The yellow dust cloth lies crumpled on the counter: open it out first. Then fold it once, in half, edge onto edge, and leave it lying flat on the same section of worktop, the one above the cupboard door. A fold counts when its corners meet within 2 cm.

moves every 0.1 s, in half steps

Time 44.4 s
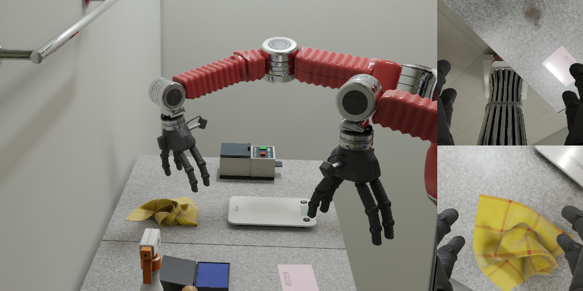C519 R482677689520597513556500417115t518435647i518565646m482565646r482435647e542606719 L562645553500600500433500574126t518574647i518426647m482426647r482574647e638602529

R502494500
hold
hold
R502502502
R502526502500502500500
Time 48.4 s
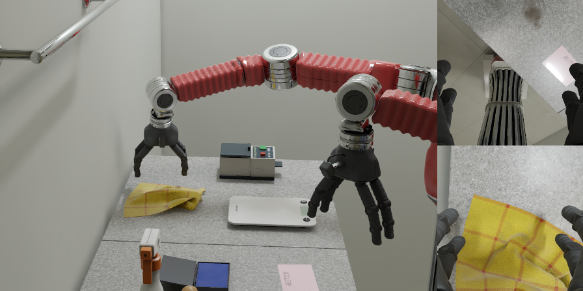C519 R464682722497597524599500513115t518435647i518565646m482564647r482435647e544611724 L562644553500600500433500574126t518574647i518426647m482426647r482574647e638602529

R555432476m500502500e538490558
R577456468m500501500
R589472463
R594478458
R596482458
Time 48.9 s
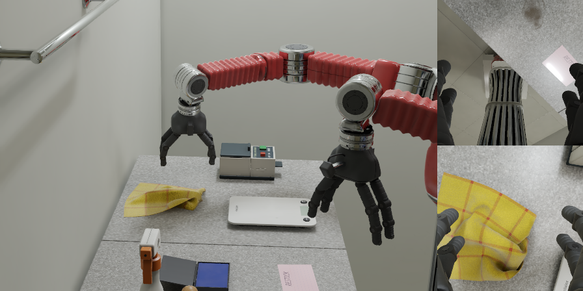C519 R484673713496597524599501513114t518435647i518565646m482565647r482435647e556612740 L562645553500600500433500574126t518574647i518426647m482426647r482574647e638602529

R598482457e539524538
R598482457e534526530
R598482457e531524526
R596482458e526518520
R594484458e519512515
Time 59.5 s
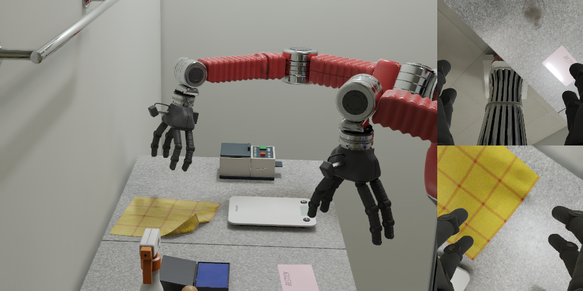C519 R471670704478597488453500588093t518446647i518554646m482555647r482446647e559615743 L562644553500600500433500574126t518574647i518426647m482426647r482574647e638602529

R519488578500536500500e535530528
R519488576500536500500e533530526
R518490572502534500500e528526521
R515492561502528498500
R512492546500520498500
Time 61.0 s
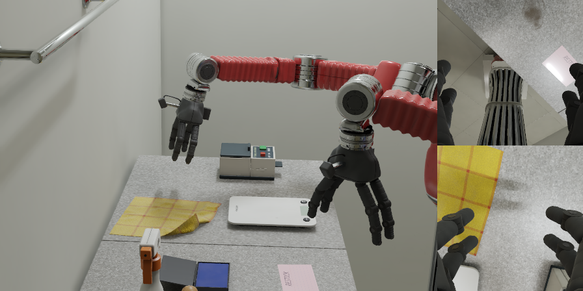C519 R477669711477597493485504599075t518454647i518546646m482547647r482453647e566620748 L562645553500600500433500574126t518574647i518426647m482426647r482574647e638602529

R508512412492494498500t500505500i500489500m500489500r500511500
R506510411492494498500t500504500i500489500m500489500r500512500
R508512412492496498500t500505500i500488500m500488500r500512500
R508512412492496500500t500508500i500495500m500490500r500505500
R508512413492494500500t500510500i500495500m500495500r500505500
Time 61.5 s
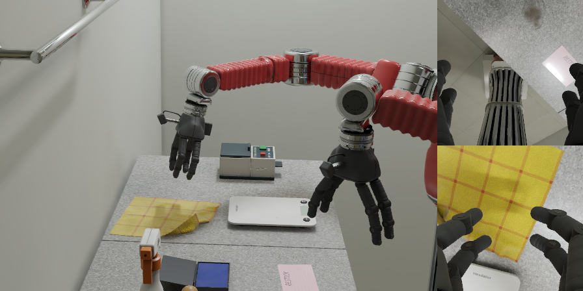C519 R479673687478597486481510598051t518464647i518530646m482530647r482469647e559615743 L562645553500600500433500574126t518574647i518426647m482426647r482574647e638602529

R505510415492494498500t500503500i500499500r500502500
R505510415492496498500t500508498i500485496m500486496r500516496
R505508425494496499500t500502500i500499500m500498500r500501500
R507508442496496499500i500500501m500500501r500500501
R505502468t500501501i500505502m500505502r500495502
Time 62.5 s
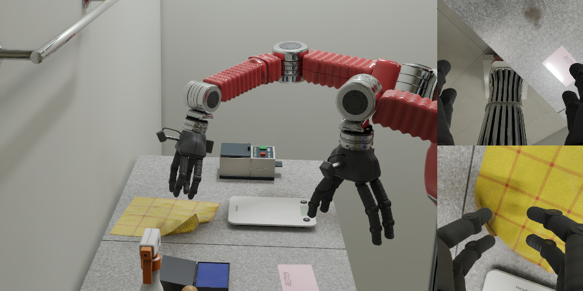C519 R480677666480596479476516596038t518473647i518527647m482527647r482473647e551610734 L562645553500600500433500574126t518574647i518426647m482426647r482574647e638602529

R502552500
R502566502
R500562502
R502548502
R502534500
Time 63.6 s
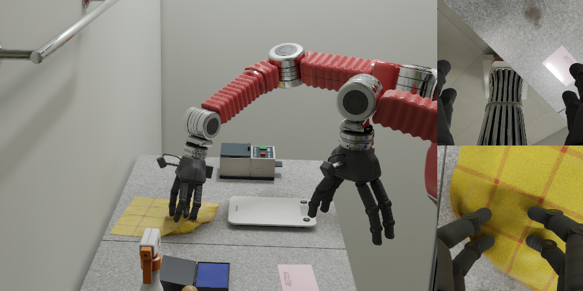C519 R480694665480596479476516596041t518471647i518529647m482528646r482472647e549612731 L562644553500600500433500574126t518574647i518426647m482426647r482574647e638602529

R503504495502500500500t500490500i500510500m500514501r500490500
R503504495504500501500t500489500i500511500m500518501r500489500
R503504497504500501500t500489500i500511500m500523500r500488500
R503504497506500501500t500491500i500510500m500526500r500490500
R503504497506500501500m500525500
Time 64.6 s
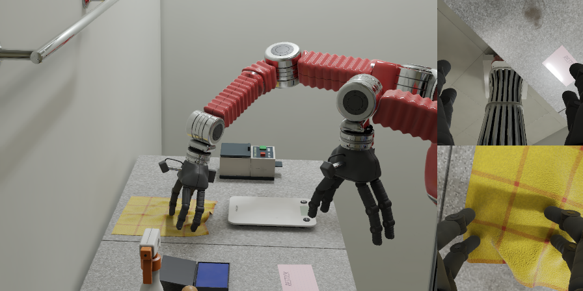C519 R481694661478597490476504597076t518454647i518546647m482557645r482454647e546611726 L562645553500600500433500574126t518574647i518426647m482426647r482574647e638602529

R503506497506500501500m500500501
R502506498504500501500m500497501
R502504498m500494501
Rm500491501
Rm500489501r500499500
Rm500487502
Rm500486502
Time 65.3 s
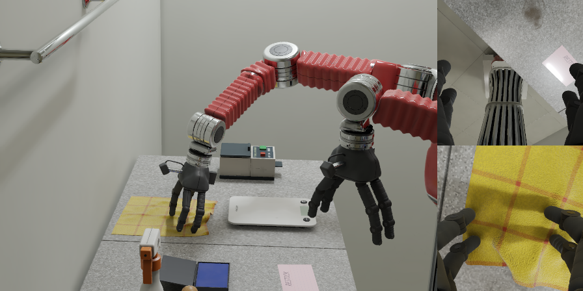C519 R481694661477597493476501597076t518454647i518546647m482555646r482454647e545610724 L562644553500600500433500574126t518574647i518426647m482426647r482574647e638602529

Rm500485501
Rm500484501r500499500
Rm500484501
Rm500486501
Rm500486500
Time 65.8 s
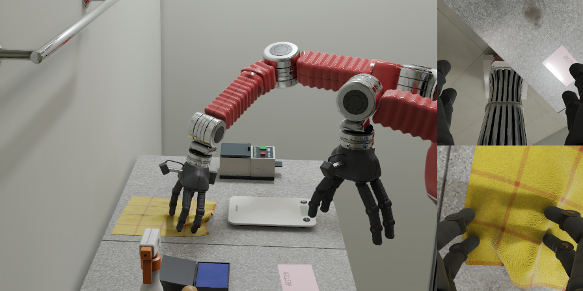C519 R481694661477597494476500597076t518454647i518546647m482548647r482454647e544610724 L562644553500600500433500574126t518574647i518426647m482426647r482574647e638602529

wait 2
Rr500501500
hold
Rm500493501
Rt500498500i500502500m500496501r500498500
R503504503500500500500t500495500i500506500m500501502r500495500
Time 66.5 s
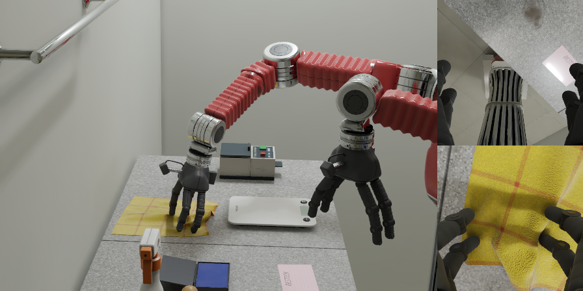C519 R481694661477597494476501597077t518453647i518546647m482543646r482454647e544610724 L562644553500600500433500574126t518574647i518426647m482426647r482574647e638602529

Rt500492500i500509500m500506502r500491500
R503504505t500490500i500510500m500513502r500489500
R503504507t500491500i500509500m500518501r500489500
R502506511m500520500r500494500
Rm500518498
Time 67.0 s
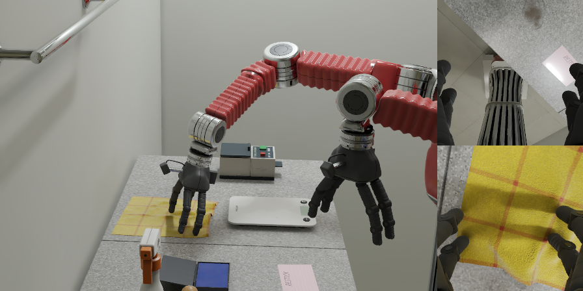C519 R481694661477597494476500597102t518441647i518559647m482555649r482440647e544610724 L562644553500600500433500574126t518574647i518426647m482426647r482574647e638602529

R502506511m500514497
hold
R502502509m500504498r500501500
R503502507m500501499
Rm500499499r500502500
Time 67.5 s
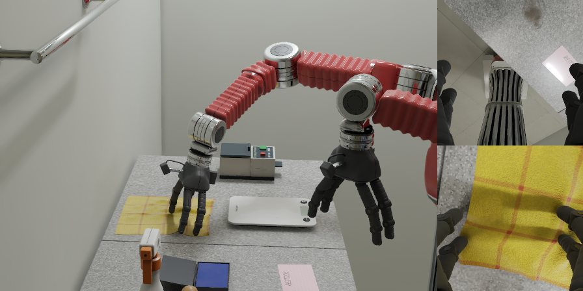C519 R481695662477597493476501597104t518440647i518560647m482566646r482439646e545611725 L562644553500600500433500574126t518574647i518426647m482426647r482574647e638602529

R501496504m500498500
R503476503m500497501r500503501
R502452502m500496501
R502430500m500496501r500500501
R502422502r500499500
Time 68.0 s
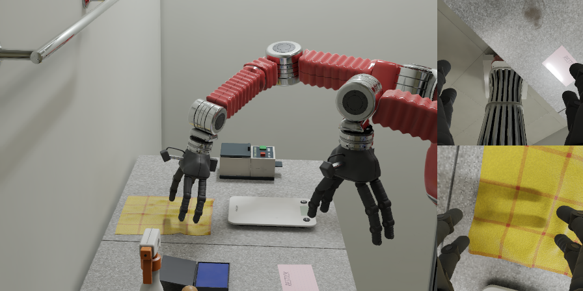C519 R482687662477597494476501597104t518440647i518560647m482562646r482441647e547610727 L562644553500600500433500574126t518574647i518426647m482426647r482574647e638602529

R500432500
R500452500m500498501
R502476500m500499500
hold
hold
R499498504500502500500
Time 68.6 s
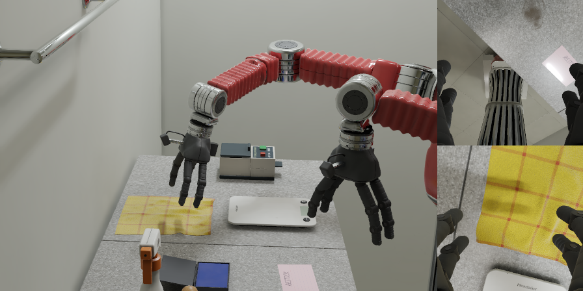C519 R482676662477597494476501597104t518440647i518560647m482560647r482440647e547608729 L562645553500600500433500574126t518574647i518426647m482426647r482574647e638602529

R488500516500510500500t500503500i500497500m500496500r500503500
R477500528502520502500t500507500i500494500m500493500r500507500
R469502538502526502500t500510500i500491500m500490500r500509500
R465502543500530502500t500509500i500490500m500489500r500511500
R463502547500532502500t500507500i500489500m500489500r500511500
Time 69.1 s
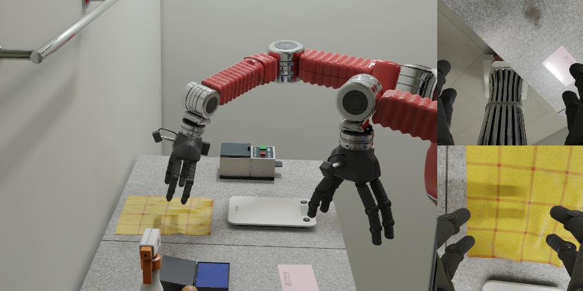C519 R475677670475597498493500600085t518450647i518551647m482550646r482449647e547609728 L562645553500600500433500574126t518574647i518426647m482426647r482574647e638602529

R463502547502532502500t500505500i500489500m500489500r500511500e495494493
R463502547502530502500t500505500i500489500m500489500r500511500e494492488
R461500544502532502500t500506500i500489500m500489500r500511500
R463502547502532502500t500507500i500489500m500488500r500512500
R463502545502532502500t500508500i500488500m500489500r500511500
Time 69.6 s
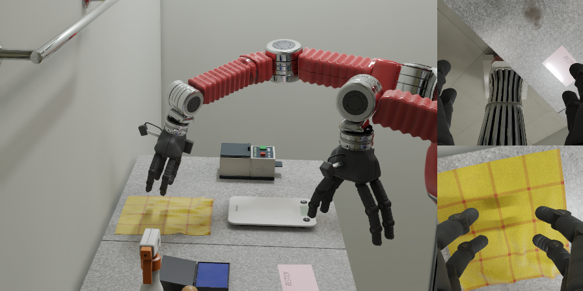C519 R465678682475597506523499597059t518459647i518534647m482533647r482466647e546608726 L562645553500600500433500574126t518574647i518426647m482426647r482574647e638602529

R463502547502530502500t500509500i500495500m500495500r500505500
R463500547501532504500t500510500i500495500m500496500r500504500
R463502547501532504500t500501500m500499500
R461502546502532502500t500508498i500485496m500485496r500515496
R461502546500532502500t500502500i500499500m500499500r500501500
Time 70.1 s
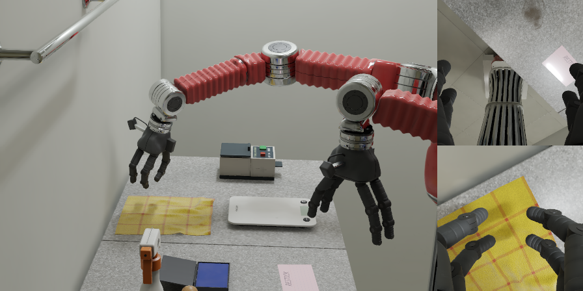C519 R456680693475596514547500588042t518468647i518526647m482526646r482474647e542608720 L562645553500600500433500574126t518574647i518426647m482426647r482574647e638602529

R463502543500530502500t500502500i500501500m500501500r500499500e482498463
R471500538502526502500t500502500i500506501m500506501r500494501
R477498528502518502500t500502500m500503501
R488500518502510502500t500502500
hold
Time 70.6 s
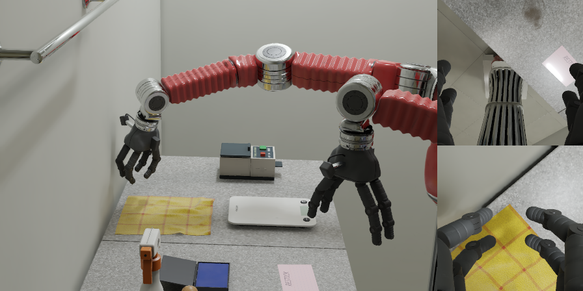C519 R447681703478596519566500575036t518474646i518526646m482526647r482474646e539609712 L562645553500600500433500574126t518574647i518426647m482426647r482574647e638602529

hold
R502496500500500500500
hold
hold
R502522500
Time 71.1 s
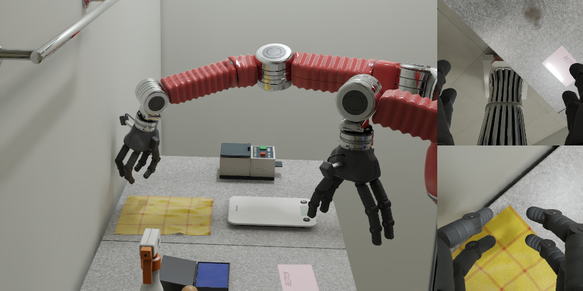C519 R447681703478596519566500575036t518474646i518526646m482526647r482474646e539609712 L562645553500600500433500574126t518574647i518426647m482426647r482574647e638602529

R500544500
R498552500
R498548498
R500538498
R502526500
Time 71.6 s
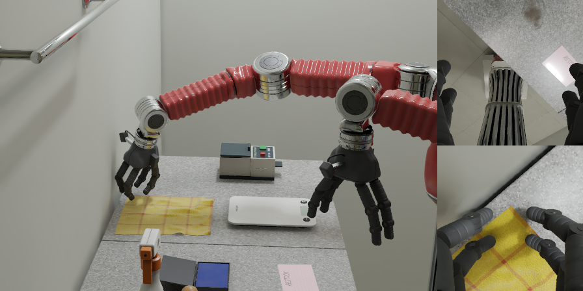C519 R447692702478596520566500575036t518474646i518526646m482526647r482474646e537614708 L562645553500600500433500574126t518574647i518426647m482426647r482574647e638602529

R502514500
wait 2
Rt500501500i500499500m500499500
R502504500t500504500i500495500m500496500r500504500
Rt500504500
Rt500504500i500495500
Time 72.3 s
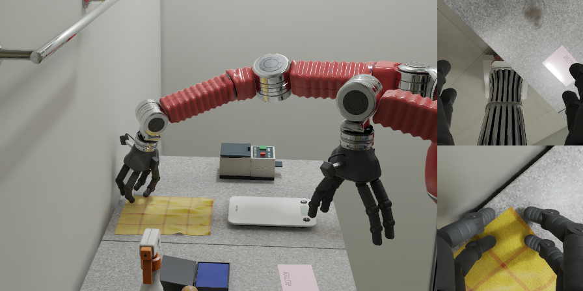C519 R447694702478596519566500575031t518477646i518523646m482525646r482475646e537615708 L562645553500600500433500574126t518574647i518426647m482426647r482574647e638602529

Rt500504500i500495500m500496500r500504500
Rt500504500i500496500
Rt500504500i500495500m500496500r500504500
Rt500504500i500495500
R502504502t500504500i500495500m500497500r500504500
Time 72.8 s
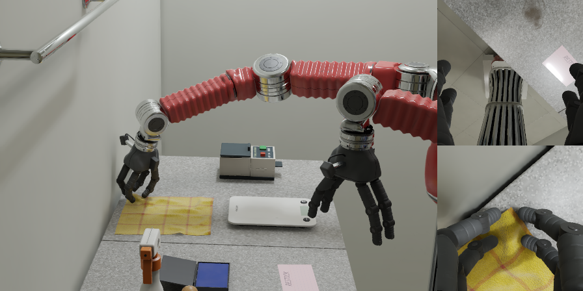C519 R447694702478596519566500575016t518484646i518516646m482520646r482477646e537615708 L562645553500600500433500574126t518574647i518426647m482426647r482574647e638602529

Rt500504500i500495500m500497501
Rt500504500i500495500m500497501
Rt500504500i500495500m500497501r500504501
Rt500504500i500495500m500496500r500504500
Rt500504500i500495500r500504500 L500498502
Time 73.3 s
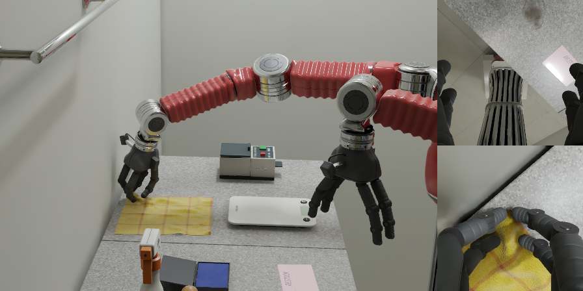C519 R447694702478596519566500575004t518489646i518509647m482517646r482480646e537615708 L562644553500600500433500574126t518574647i518426647m482426647r482574647e638602529

Rt500504500i500495500m500496500r500505500
Rt500504500i500495500m500496500
Rt500505500i500494499
Rt500505500i500494499m500496501r500505500
Rt500507499m500496501
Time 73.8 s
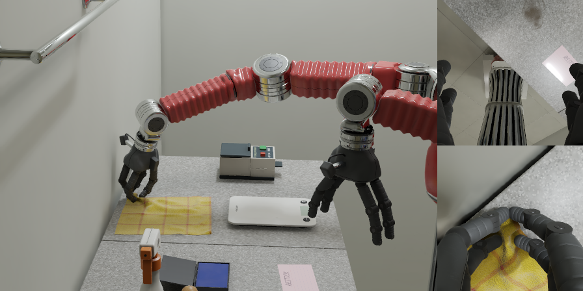C519 R447694702477596519566501575000t518493648i518506648m482511646r482483647e537615708 L562645553500600500433500574126t518574647i518426647m482426647r482574647e638602529

Rm500496500r500505500
Rm500495500r500505500
Rr500505500
Rm500496500
Rm500496500r500505500
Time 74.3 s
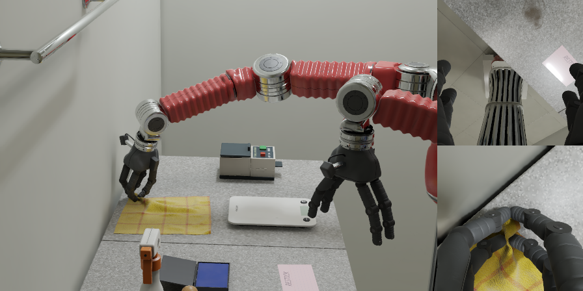C519 R447694702477596519566501575000t518495648i518507649m482505646r482487647e537615708 L562645553500600500433500574126t518574647i518426647m482426647r482574647e638602529

Rm500496500r500505500
Rm500495500r500506500
hold
Rm500498499r500507499
Rt500510495i500485493m500489495r500512495
Rt500522487i500468480m500472482r500529483
Rt500532478i500455465m500459468r500542470
Rt500534475i500452460m500456463r500546465
Rm500457464r500546466
Rt500533476
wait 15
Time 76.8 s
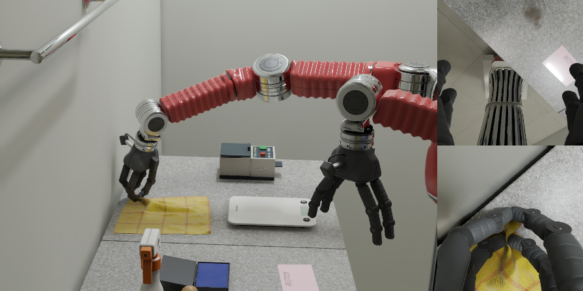C519 R447694702477596519566501575000t518497647i518506648m482503647r482488647e537615708 L562645553500600500433500574126t518574647i518426647m482426647r482574647e638602529

hold
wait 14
R503502503
R509480496502494498500
R516454485504488499500
R519434471504480499500e510460529
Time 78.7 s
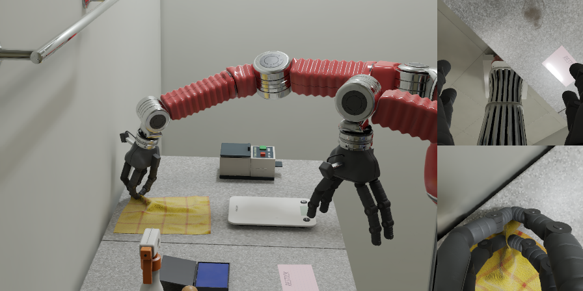C519 R448692701478596519564500577000t518497647i518506648m482503647r482488647e538613711 L561645553500600500433500574126t518574647i518426647m482426647r482574647e638602529

R522430458507474497500
R521440452507470497500
R517456453507468497500
R512466456507466497500
R510472457509466498500
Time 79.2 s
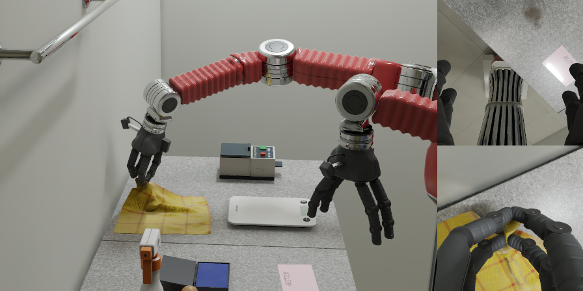C519 R452677689474595518540493592000t518497647i518506648m482503647r482488647e540606715 L562644553500600500433500574126t518574647i518426647m482426647r482574647e638602529

R508480457509466496500
R503486460507466497500
R501490461507466497500
R500494463507464497500
R498498463507464497500
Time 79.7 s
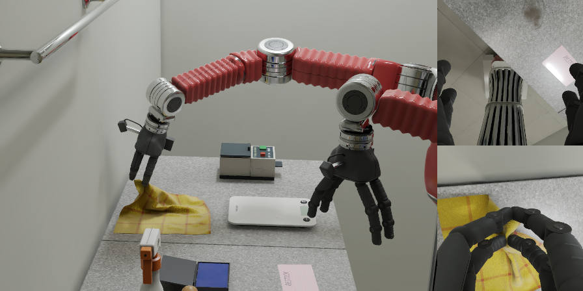C519 R453674678471594516509486599000t518497647i518506648m482503647r482488647e539605712 L562645553500600500433500574126t518574647i518426647m482426647r482574647e638602529

R496502462507466497500e491494475
R494506464509466498500
R494508466509466498500
R494512466507466497500
R492514465507466497500
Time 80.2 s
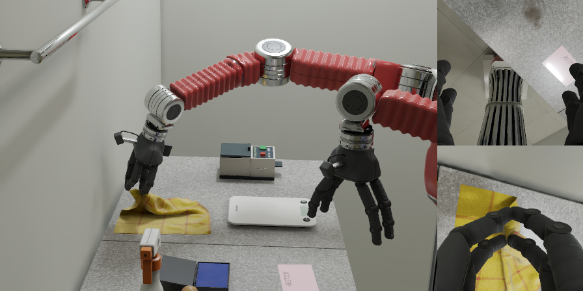C519 R451676669468594514481479596000t518497647i518506648m482503647r482489647e537605705 L562645553500600500433500574126t518574647i518426647m482426647r482574647e638602529

R488520462507466497500
R484526461506468499500
R484530463504472499500
R488526473504480499500
R493514486502488500500
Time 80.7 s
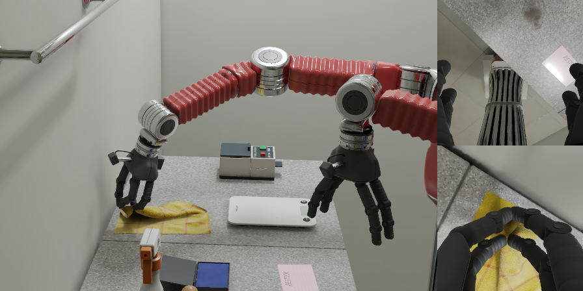C519 R447684658467594510454474585000t518497647i518506648m482503647r482489647e534609695 L562645553500600500433500574126t518574647i518426647m482426647r482574647e638602529

hold
hold
hold
hold
hold
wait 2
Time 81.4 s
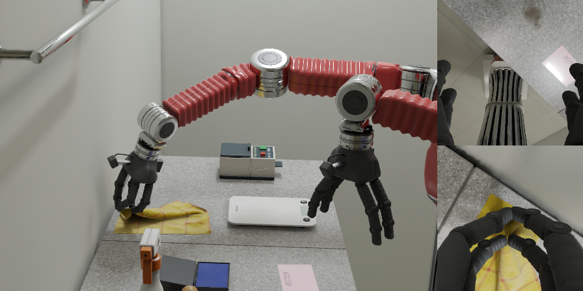C519 R447684658466594510452474584000t518497647i518506648m482503647r482489647e534609695 L562645553500600500433500574126t518574647i518426647m482426647r482574647e638602529

hold
hold
hold
hold
hold
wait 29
